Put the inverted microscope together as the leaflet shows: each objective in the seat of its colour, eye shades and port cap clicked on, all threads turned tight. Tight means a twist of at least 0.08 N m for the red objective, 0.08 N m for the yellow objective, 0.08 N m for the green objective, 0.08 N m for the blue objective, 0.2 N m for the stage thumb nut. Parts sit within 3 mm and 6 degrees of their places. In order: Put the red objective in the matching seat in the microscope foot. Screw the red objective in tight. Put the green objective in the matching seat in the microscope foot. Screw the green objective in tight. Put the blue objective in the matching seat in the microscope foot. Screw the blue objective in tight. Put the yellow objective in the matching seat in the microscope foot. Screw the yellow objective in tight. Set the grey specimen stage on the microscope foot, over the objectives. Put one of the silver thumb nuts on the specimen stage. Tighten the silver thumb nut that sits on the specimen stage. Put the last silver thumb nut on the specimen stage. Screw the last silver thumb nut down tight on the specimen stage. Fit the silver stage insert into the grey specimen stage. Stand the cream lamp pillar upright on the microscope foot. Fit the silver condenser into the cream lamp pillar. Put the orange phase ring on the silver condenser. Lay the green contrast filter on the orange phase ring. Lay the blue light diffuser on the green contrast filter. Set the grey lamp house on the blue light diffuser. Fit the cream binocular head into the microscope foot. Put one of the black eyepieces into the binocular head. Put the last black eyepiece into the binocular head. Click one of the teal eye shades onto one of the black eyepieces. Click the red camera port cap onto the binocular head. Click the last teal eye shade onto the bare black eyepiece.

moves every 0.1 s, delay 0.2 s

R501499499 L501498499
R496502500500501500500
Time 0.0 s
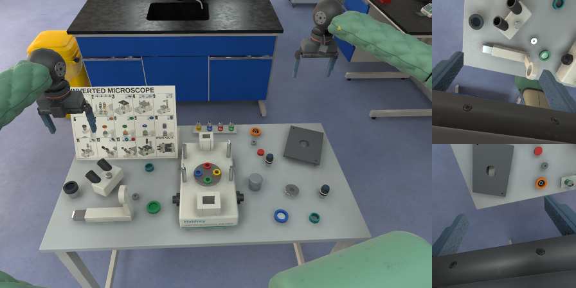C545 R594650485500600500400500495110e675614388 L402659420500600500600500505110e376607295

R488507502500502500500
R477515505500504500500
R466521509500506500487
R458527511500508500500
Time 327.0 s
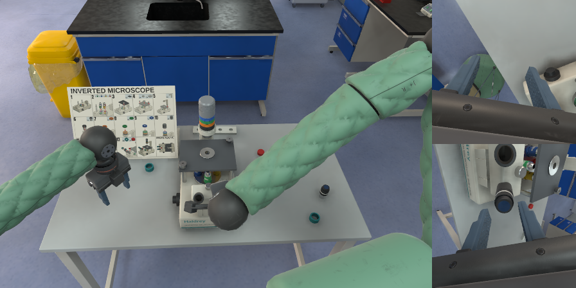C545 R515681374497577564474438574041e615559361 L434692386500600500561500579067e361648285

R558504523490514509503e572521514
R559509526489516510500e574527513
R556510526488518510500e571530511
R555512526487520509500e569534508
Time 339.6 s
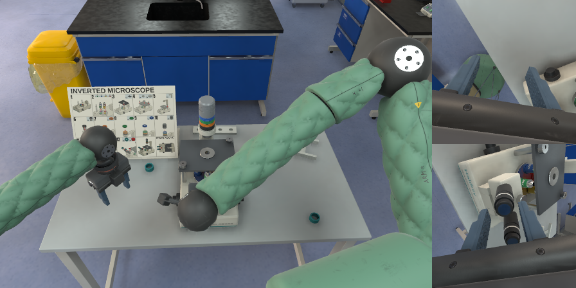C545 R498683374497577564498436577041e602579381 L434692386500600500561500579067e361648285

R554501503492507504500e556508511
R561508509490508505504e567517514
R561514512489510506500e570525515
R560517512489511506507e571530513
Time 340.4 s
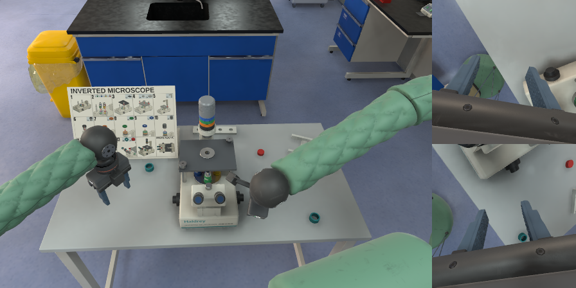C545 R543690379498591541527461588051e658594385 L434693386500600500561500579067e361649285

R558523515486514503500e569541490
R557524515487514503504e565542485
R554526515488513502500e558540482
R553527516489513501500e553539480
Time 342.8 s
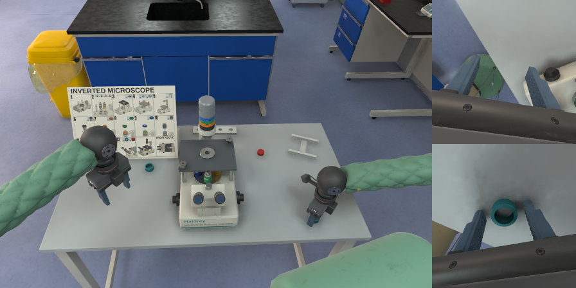C545 R598739394500600500567500574055e714641369 L434692386499600500561500579067e361649285

hold
hold
hold
hold
hold
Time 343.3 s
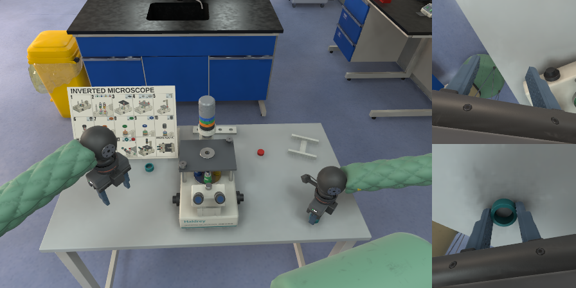C545 R598739394500600500567500574033e714641369 L434692386500600500561500579067e361649285

R500489499
R497478500501499500500
R488467502503497500500e490481504
R479462503505494500500e481476510
R467458503507492500500e472472517
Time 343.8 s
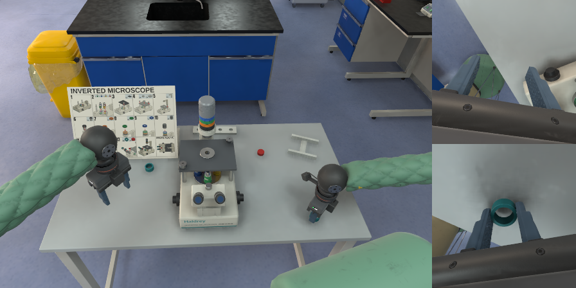C545 R597734394500600501566499575033e713637369 L434692386499600500561500579067e360650284

R459458502509490500500e464470521
R454459500511488500500e459468522
R452461497512487499500e454467522
R452463493512487498500e451467521
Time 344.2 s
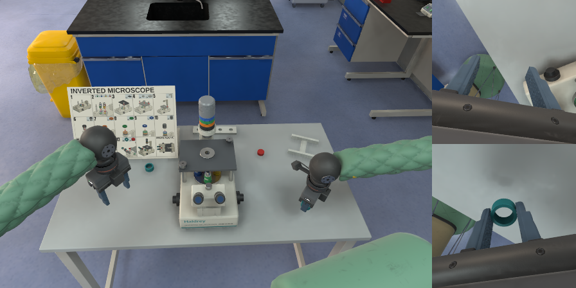C545 R579715396500599515554488583033e699624377 L434693386499600500561500579067e361649285

R452464491513486498500e447466518
R452466488514485497500e445466516
R451466485514485497500e440464512
R452468482513486496500e439464508
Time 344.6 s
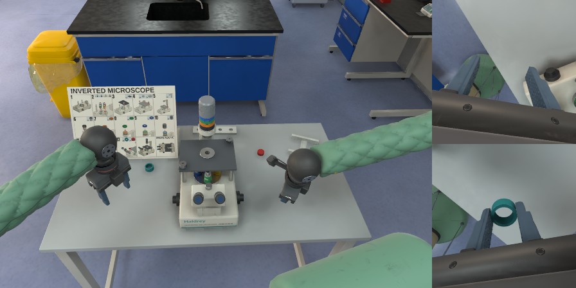C545 R558700394499594533536470588033e678608384 L434692386499600500561500579067e361649285

R452467479514487495500e435463504
R453470476513488495500e434465500
R453471473512488495500e433466495
R455474471511489495500
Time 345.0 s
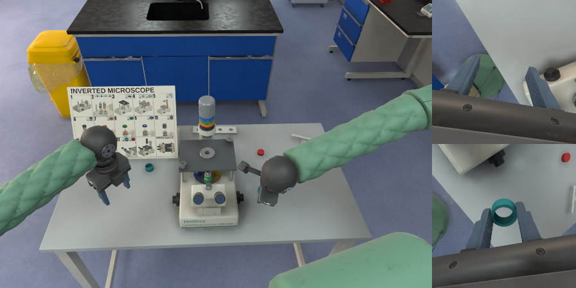C545 R540689387499588548518453586033e652592386 L434693386499600500561500579067e361649285

R457477470510491495500
R461484472508493496500
R468493478506495497500e448487492
R479503489504497498500
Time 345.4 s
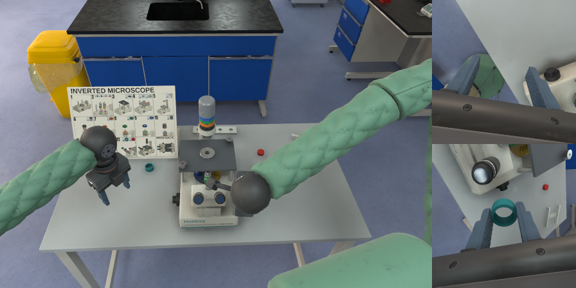C545 R520679376498580560502440580033e626580382 L434692386499600500561500579067e361648285

R489508500502498499500
R497507503501499500500
hold
hold
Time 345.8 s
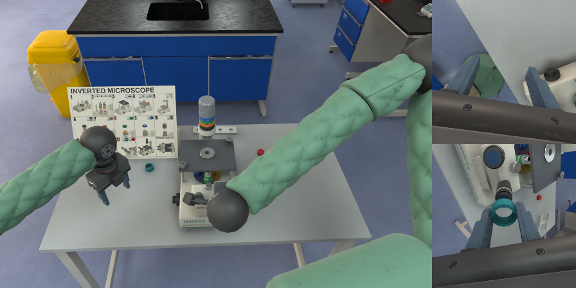C545 R512680373498577564497436577033e616579382 L434693386500600500561500579067e361648285

R501498498
hold
R501500501
R501502503
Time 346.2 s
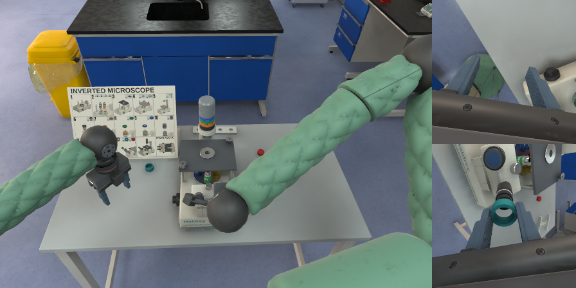C545 R512681373497576564497436576033e615578381 L434692386499600500561500579067e361648285

R501503503
R501503502
R501503502
R501502502
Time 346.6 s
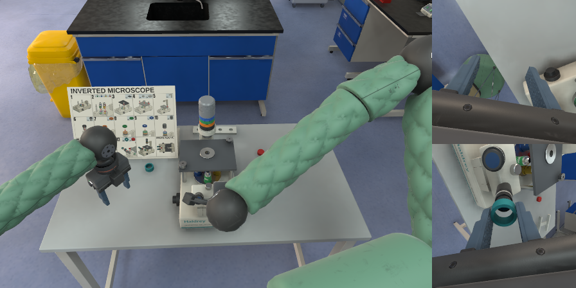C545 R512682374497577564497436577033e615580382 L434692386499600500561500579067e361648285

R501502502
R501503502
R501503502
R501503503
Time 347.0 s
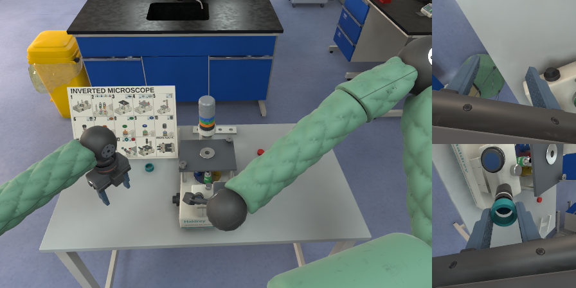C545 R512684376497577564497436576033e615581383 L434692386500600500561500579067e361648285

R501503503
R501503502
R501502502
R501502502
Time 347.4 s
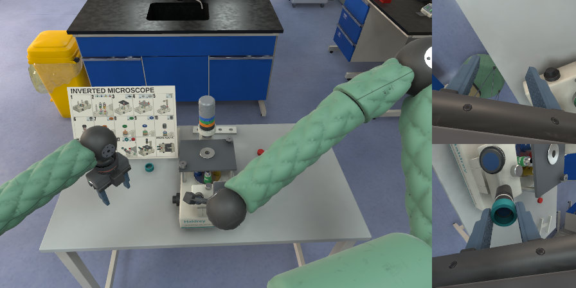C545 R512686377497577564497436576033e615582384 L434692386499600500561500579067e361648285

R501503502
R501504503
hold
hold
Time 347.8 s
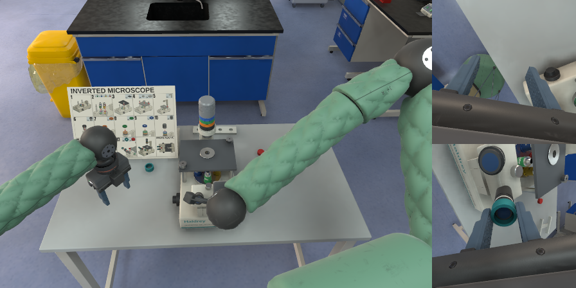C545 R512686378497576565497435576033e615583385 L434692386499600500561500579067e361648285

R500502501
R501501500
R501500500
hold
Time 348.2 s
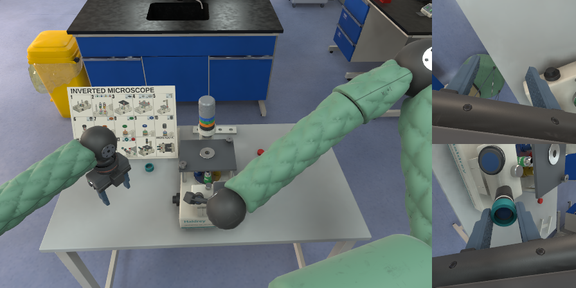C545 R512686378498576564497436576033e615583385 L434693386499600500561500579067e361648285

hold
R501499499
hold
hold
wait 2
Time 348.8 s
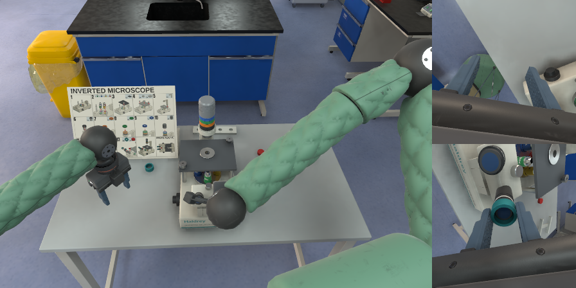C545 R512686378497577564497436576033e615583385 L434692386499600500561500579067e361648285

hold
hold
hold
R501499499500500500512
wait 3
R502497497
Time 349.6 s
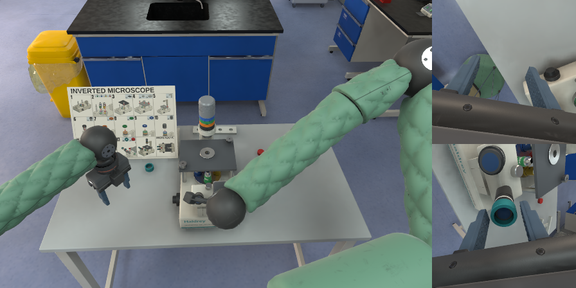C545 R512686378498577564497436577045e615583385 L434692386500600500561500579067e361648285

R502491492
R503484488500501501500
R509480488499503502500
R519481495498505504500
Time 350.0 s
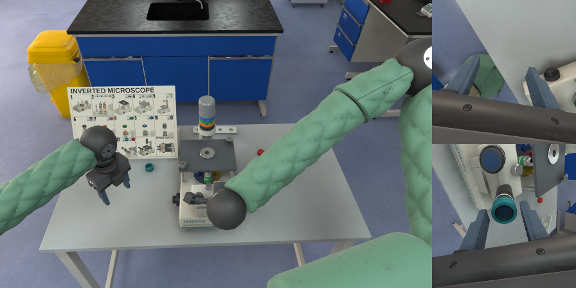C545 R512683376497577564497436577045e616581384 L434692386499600500561500579067e361648285

R530488510496509507500
R539498526494512509500e556517509
R542506538492516512500e561526511
R539510543491520513500
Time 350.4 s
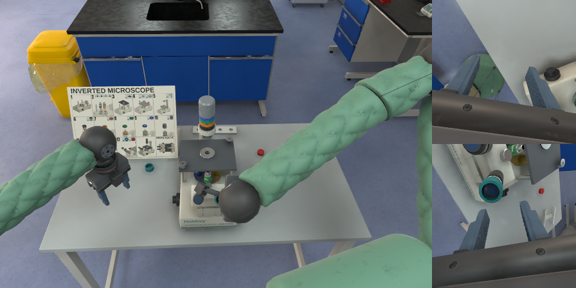C545 R523679379498580560512440579045e633583383 L434692386500600500561500579067e361648285

R535514546490524514500
R532515547489525514503
R529516548489527514500e544538509
R528517551489530514500e537536507
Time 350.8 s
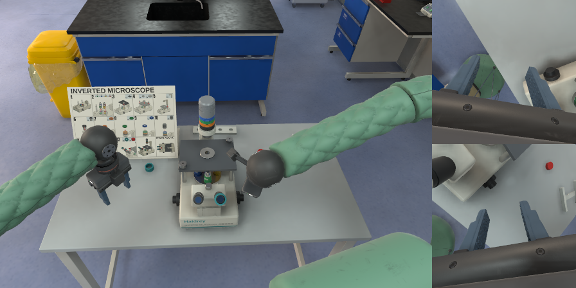C545 R539685398498587549548458577045e658597387 L434692386500600500561500579067e361649285

R525518550489531513500e528533507
R522519551488532512500e521534509
R519519552489532511500e513532510
R517520553489533510500e506532512
